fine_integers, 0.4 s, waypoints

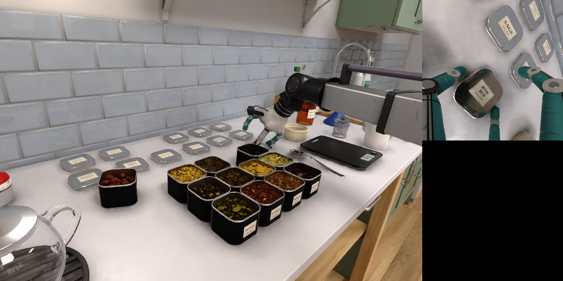R 466 -729 930, 41 -39 -82, -34 -90 26, 98, tips 0 -57 146, 49 28 147, -47 33 146. Camera 575 93 1242, 5 -93 -37, -100 -7 4
46643,-72929,92953,26803,-3786,6856,9794,0,-5717,14636,4887,2814,14689,-4698,3291,14627

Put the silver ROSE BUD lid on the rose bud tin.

46583,-73434,92961,26626,-3539,6735,8822,0,-5959,14651,3896,2268,14673,-4622,2678,14647
